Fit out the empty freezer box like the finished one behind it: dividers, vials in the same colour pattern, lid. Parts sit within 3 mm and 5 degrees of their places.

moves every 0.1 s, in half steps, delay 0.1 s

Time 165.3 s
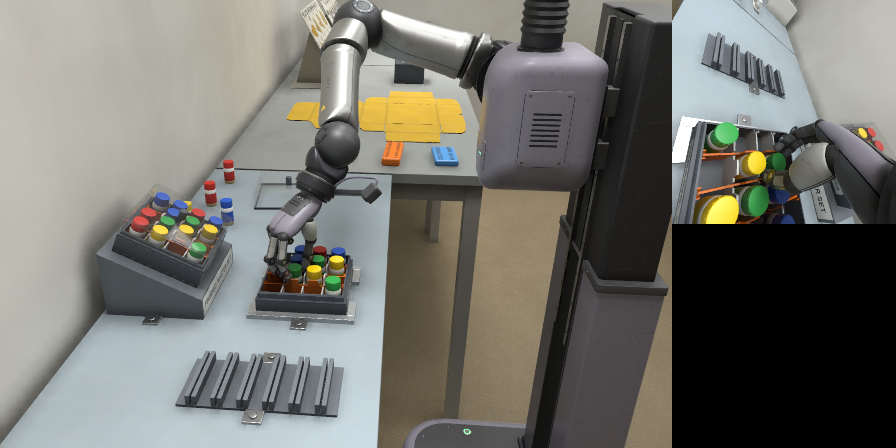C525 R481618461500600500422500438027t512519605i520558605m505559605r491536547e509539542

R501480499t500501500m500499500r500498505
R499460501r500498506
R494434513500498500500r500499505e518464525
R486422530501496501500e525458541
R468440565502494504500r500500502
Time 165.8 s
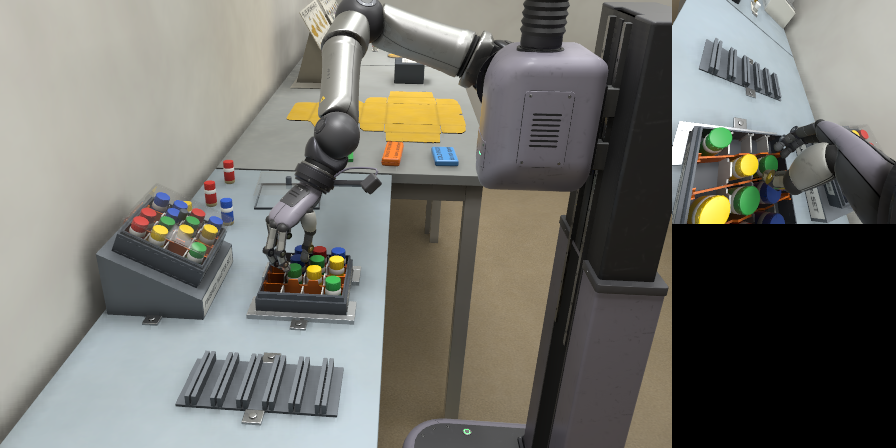C525 R481612461500600500422500437026t512520605i520559605m506559606r491534553e510535543

R452470594503492506500
R440498616504492504500
R433506623504490504500e529512584
R433508623504490504500e531518582
R433508623505490507500e530524576
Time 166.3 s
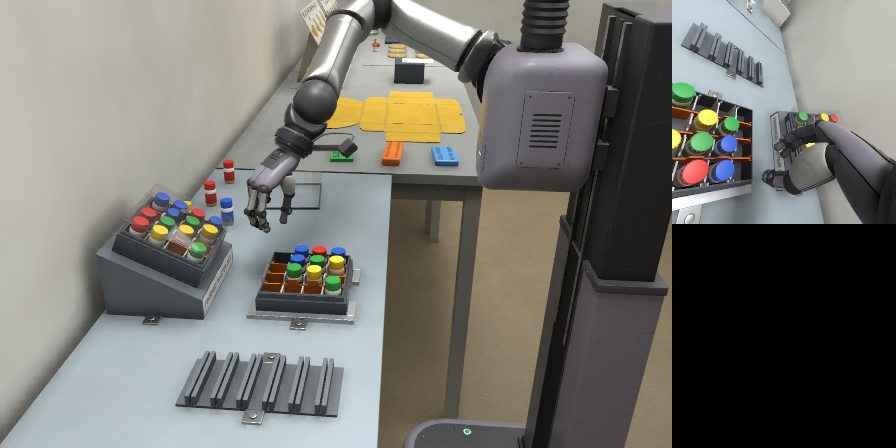C525 R471605480497600502426499433026t512520605i520559605m506559606r491534555e516532559

R436508623506490505500e530528568
R436508623506490505500
R436510623506488505500
R433508623506488505500
R433508623506488505500
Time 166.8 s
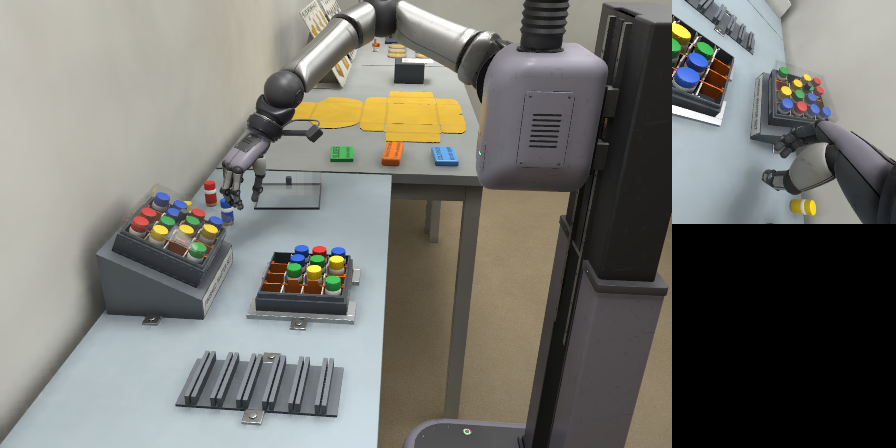C525 R457607507493600505431499428026t512520605i520559605m506559606r491534555e522538573

R435508622506490505500
R435508622506490505500e510554525
R436508620507488507500e501554514
R436508620507488507500e496552504
R439508615506490505500
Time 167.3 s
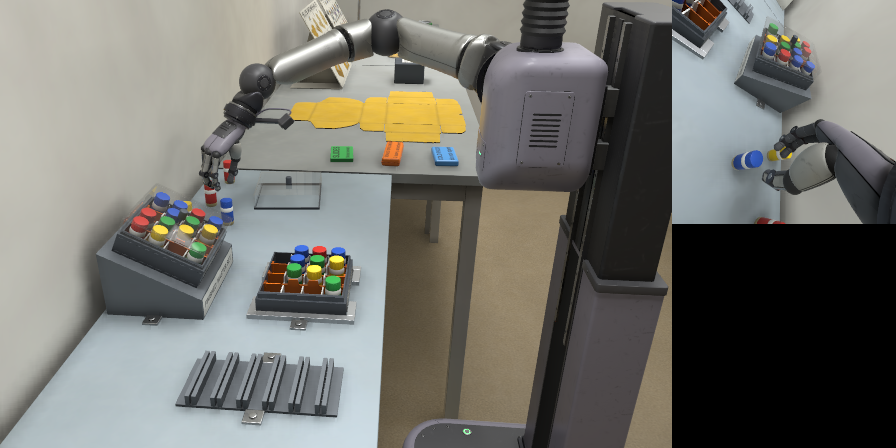C525 R442609534489599508437499423026t512520605i520559605m506559606r491534555e525549580

R453512590504492504500
R469516558
R486516528503496503500
R495510509
R500506500
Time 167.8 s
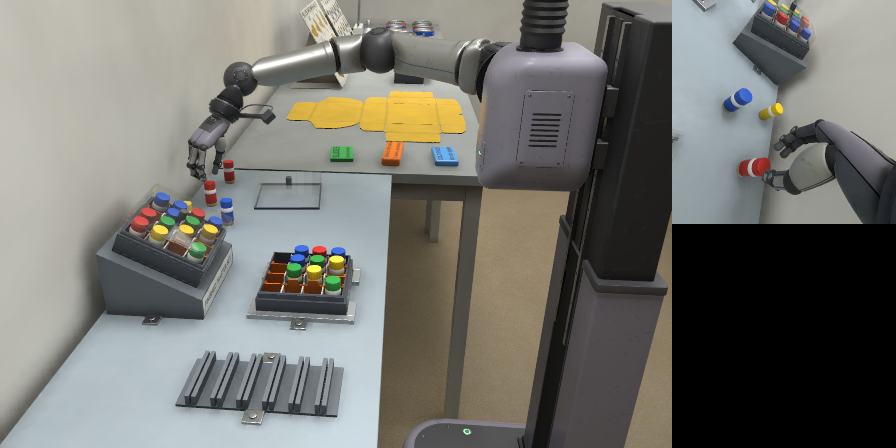C525 R432613552486599510441500419026t512520605i520559605m506559606r491534555e522556578

hold
hold
hold
hold
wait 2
Re503514506
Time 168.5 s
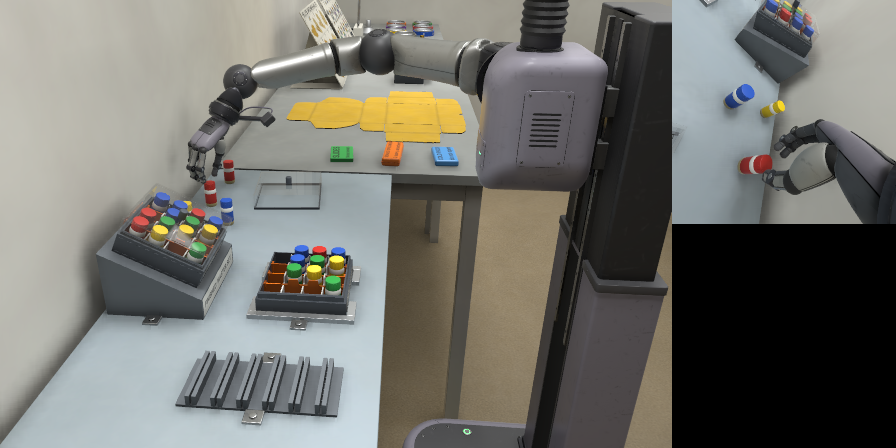C525 R432614552486598510441500419026t512520605i520559605m506559606r491534555e522557578

hold
hold
hold
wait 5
R503506500
R503516500
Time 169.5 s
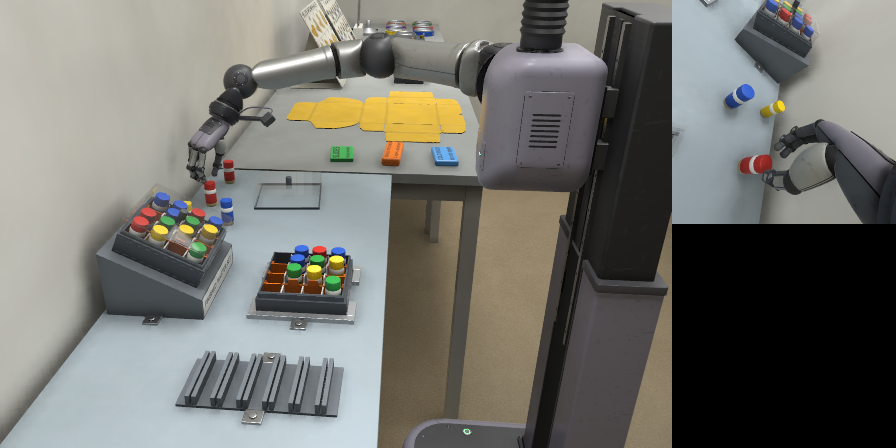C525 R432614552486598510441500419026t512520605i520559605m506559606r491534555e522559578

R504524501500502500500
R504524501
R504516498
hold
hold
